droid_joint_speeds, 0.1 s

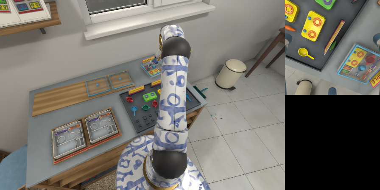R joints 32 49 1 64 0 66 -30, 570 -301 174, 1 0 -100, 100 -2 1, 142, tips 0 -82 147, 71 41 146, -71 41 146. Torso joints 514. Base. Camera 7 118 781, 55 -27 -79, -44 -90 0

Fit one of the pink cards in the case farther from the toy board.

[0.00, 0.06, 0.00, 0.03, 0.00, -0.09, -0.01, 0.00, 0.000, 0.031, 0.001, -0.021, -0.014, -0.007, 0.020, -0.014, -0.008, -0.001, 0.000, 0.000, 0.00]
